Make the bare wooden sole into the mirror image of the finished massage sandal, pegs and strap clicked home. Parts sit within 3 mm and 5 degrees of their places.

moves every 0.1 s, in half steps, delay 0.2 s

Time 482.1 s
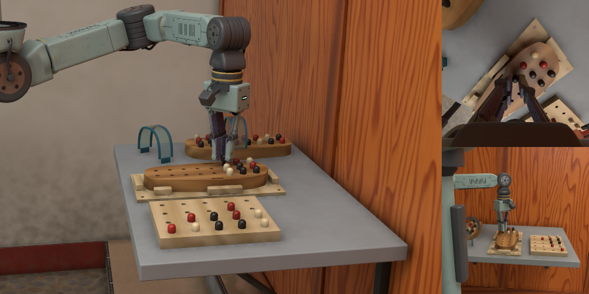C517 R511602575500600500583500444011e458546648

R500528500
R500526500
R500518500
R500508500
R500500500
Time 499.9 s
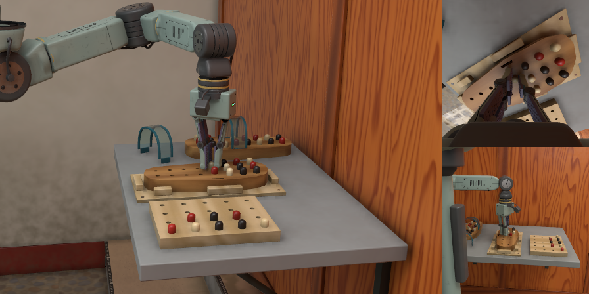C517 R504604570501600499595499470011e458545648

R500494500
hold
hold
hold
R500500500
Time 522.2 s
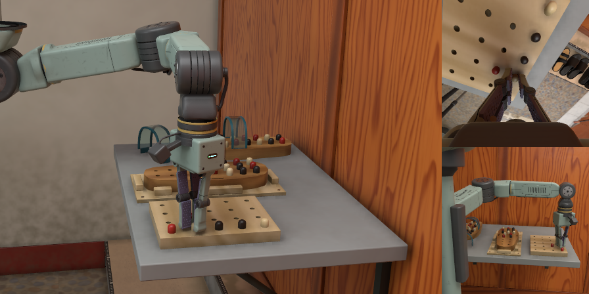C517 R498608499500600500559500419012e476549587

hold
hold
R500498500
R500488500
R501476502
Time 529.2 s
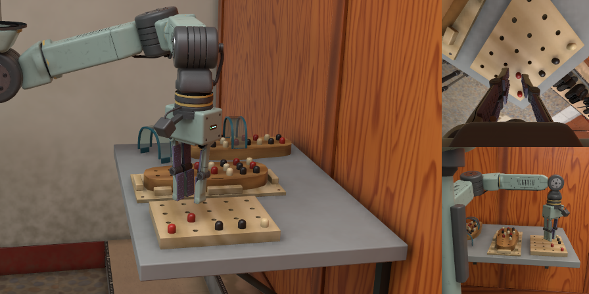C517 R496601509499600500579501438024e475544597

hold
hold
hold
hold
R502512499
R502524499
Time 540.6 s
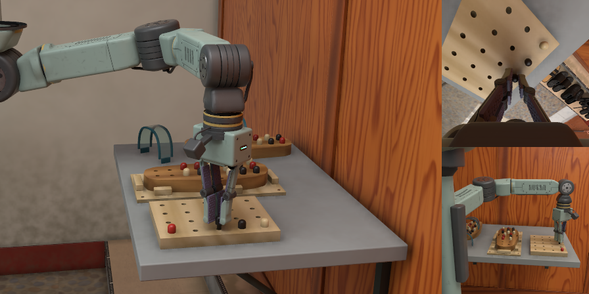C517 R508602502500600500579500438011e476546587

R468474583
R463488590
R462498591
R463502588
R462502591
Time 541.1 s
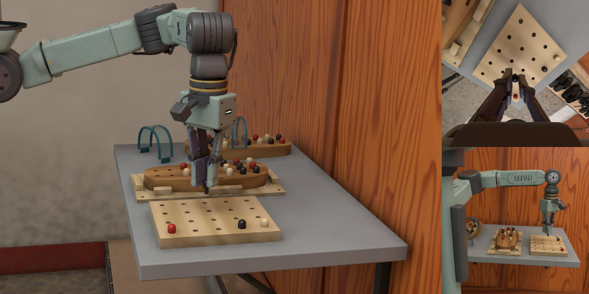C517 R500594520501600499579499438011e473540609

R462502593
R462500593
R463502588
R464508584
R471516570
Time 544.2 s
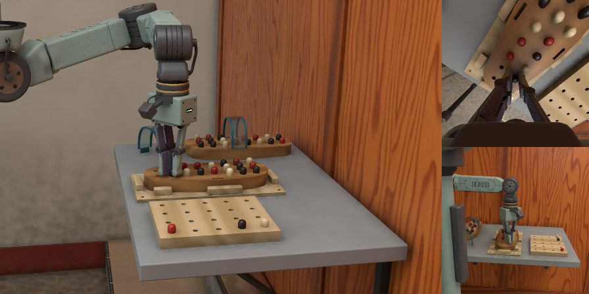C517 R484604558500600500579500439011e460545645

R500494500
hold
hold
hold
R500502500
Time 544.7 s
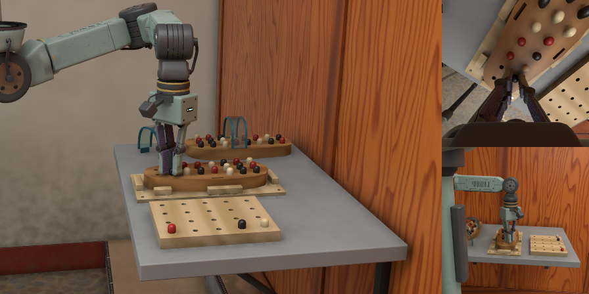C517 R484604558500600500579500439011e460544645

R500504500500500500510
R500504500500500500508
hold
hold
R500498500
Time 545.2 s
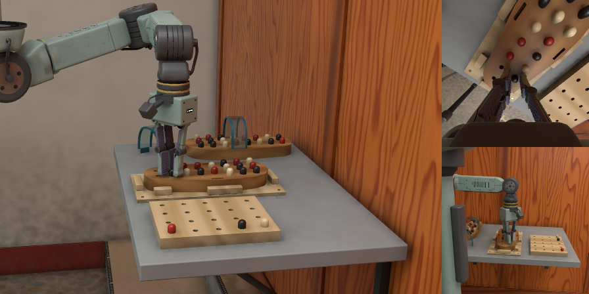C517 R484604558500600500579500439019e460545645

R498486501
R501474498
R519470478500502500500
R536474456500504500505
R551484435500504500500
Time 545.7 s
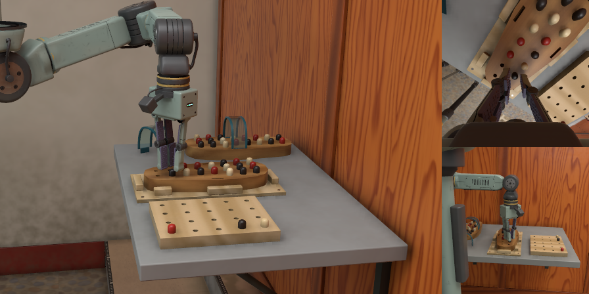C517 R486600556500600500579500438019e460543643

R559494427500504500500
R565498423500506500500
R564500421499506498500
R564500421499506498500
R564500419
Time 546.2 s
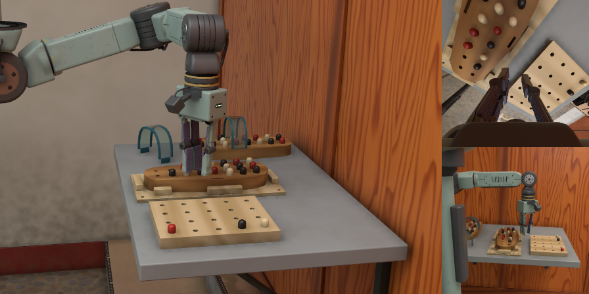C517 R501598537499600500576501435024e471543622

R562502422499504498500
R564502421499506498500
R565502423499506496500
R561506426499506496500
R550516439
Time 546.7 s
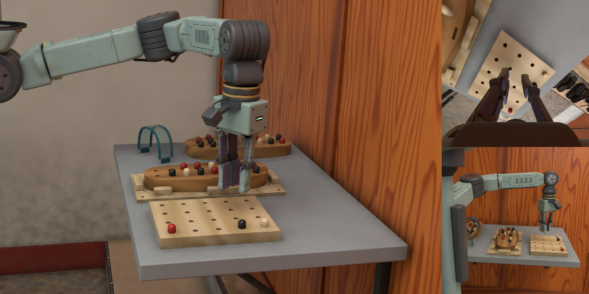C517 R519597516499600500572501431024e476546594

R539524453499504498500
R524524473499504498500
R510518491
hold
R502504499
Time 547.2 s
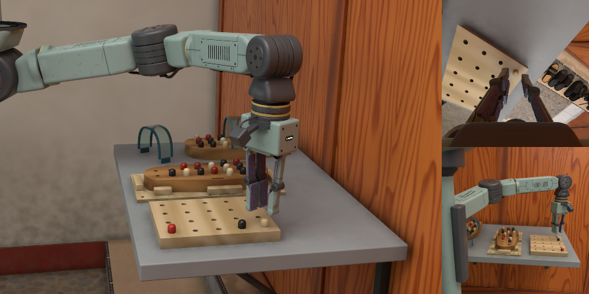C517 R527602505499600500570500429024e475550578

hold
hold
hold
R501512502
R501524502
R500526500
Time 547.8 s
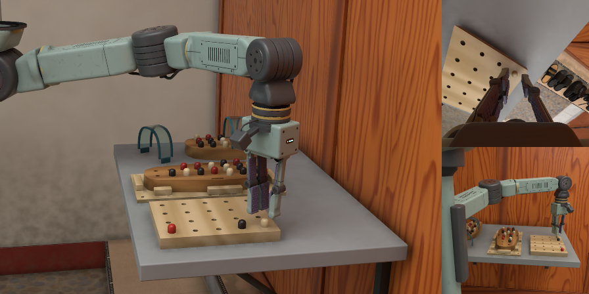C517 R527603505500600500570500429024e475550579

R500518500
R498508501
hold
R500500500
hold
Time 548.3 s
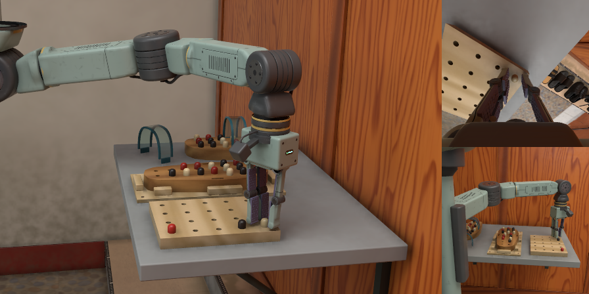C517 R527608505500600500570500429024e476552579

R500500500500500500476
hold
hold
hold
hold
hold
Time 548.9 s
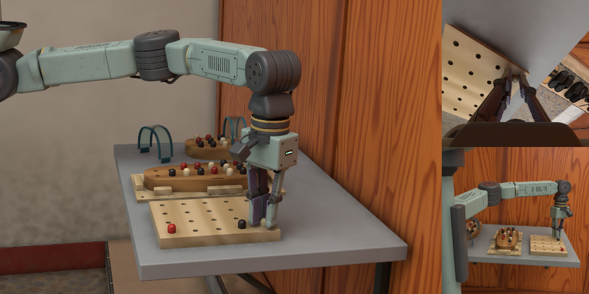C517 R527608505500600500570500429012e476552579

hold
hold
R499494498
R500484500
R497466503
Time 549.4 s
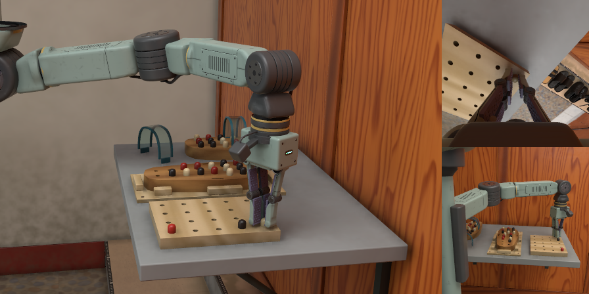C517 R527608505500600500570500429011e476552579

R492450510500498500500
R479448530500496500500
R461458556500496500500
R447474574501496502500
R439488584501494502500
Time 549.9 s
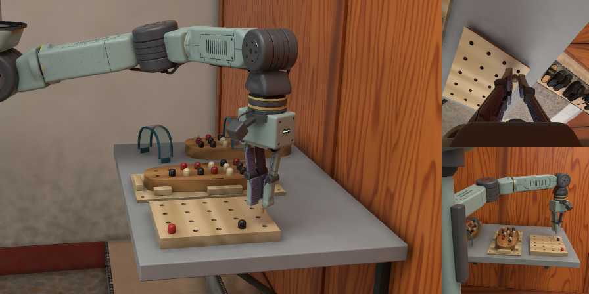C517 R524597510501600500571499430011e476546588

R437498584
R437502584501496502500
R439500584501496502500
R439500582501496504500
R437502584501494504500
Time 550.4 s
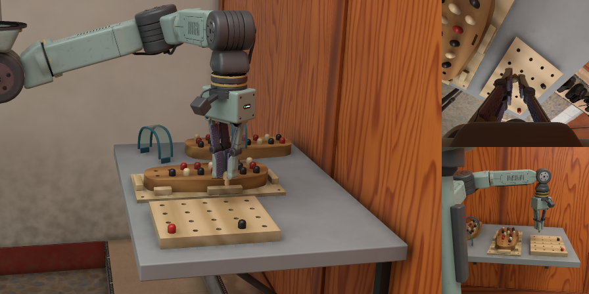C517 R508595532502600500574498433011e472542618

R437502584
R439502584501496502500
R439502584501496502500
R445508574501494502500
R455516559
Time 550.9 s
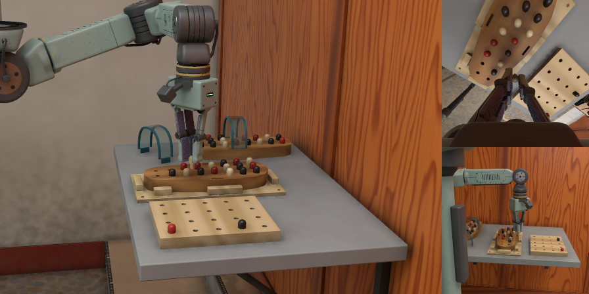C517 R491595554501600500577499436011e460540642

R469520541501496502500
R485518521
R496512507
hold
R500502500
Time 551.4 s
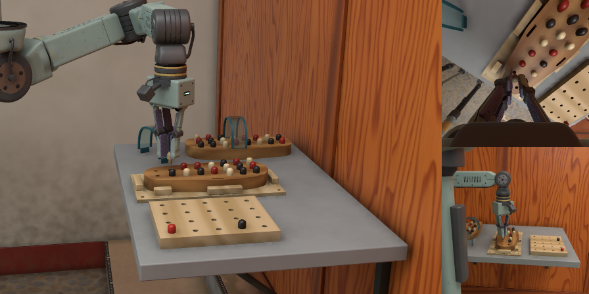C517 R483599566500600500579499439011e454542652

hold
hold
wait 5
R500506500
R500512500
R500514500
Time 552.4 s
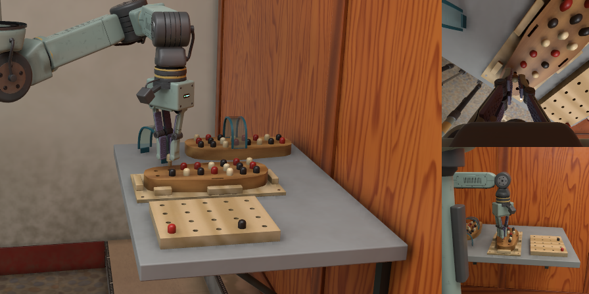C517 R483599566500600500579500439011e454543652

R500514500
R500518500
R500522500
R500526500
R500528500
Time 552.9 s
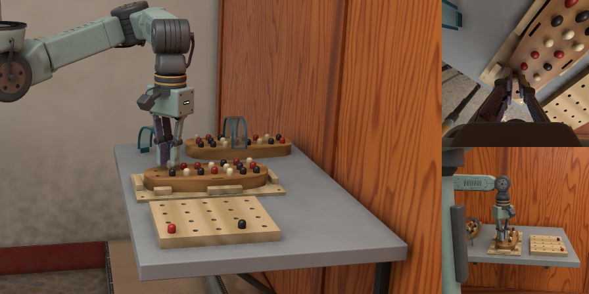C517 R483603566500600500579499439011e454545652

R500524500
R500518500
R500510500
R500500500
R500496500
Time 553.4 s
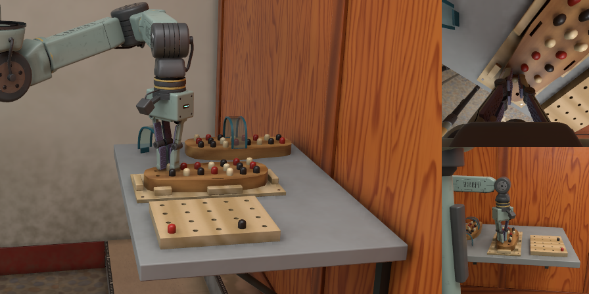C517 R483604566501600500579499439011e454545652

R500494500
hold
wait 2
R500502500
R500504500500500500510
R500504500500500500508
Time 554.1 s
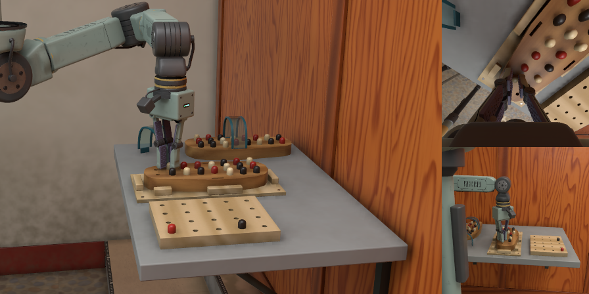C517 R483604566500600500579500438011e454545652

hold
hold
R500498500
R500486500
R501474496
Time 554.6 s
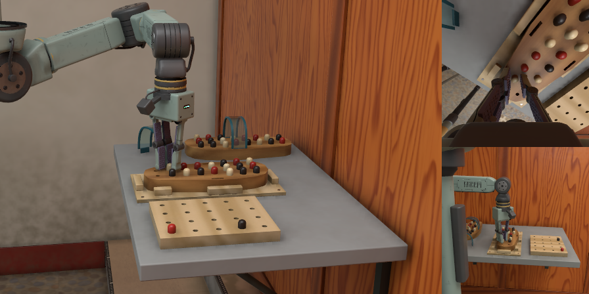C517 R483604566500600500579500438019e454545652

R503470472
R504474443500500500505
R506484418
R508492403
R508498397
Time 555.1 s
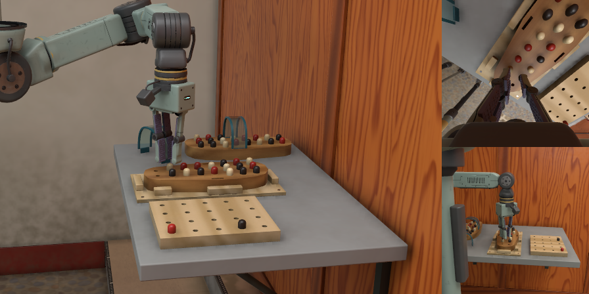C517 R483598558500600500579500438023e460541642

R508500397
R508500397
R508500397
R507500399
R507500399
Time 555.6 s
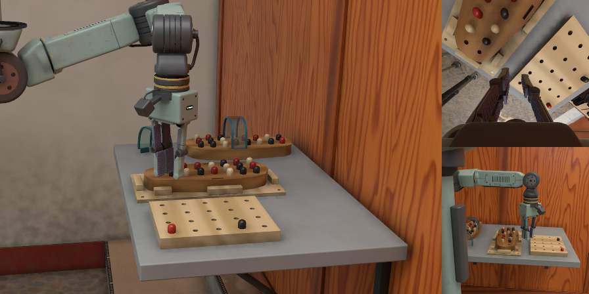C517 R486597530500600500579500439024e471539616

R508502397
R509506400
R508516419
R506524443
R504524468
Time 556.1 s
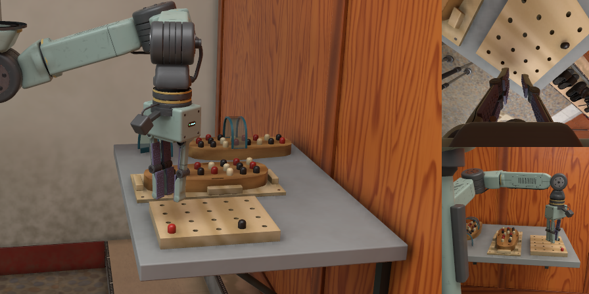C517 R488598503500600501579500439024e474541590

R501518487
hold
hold
hold
hold
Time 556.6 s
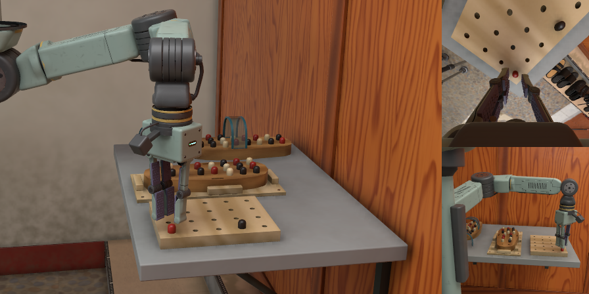C517 R488603497500600500579500439024e475543586

hold
R502512499
R502524499
R502526499
R500516500
R500508500
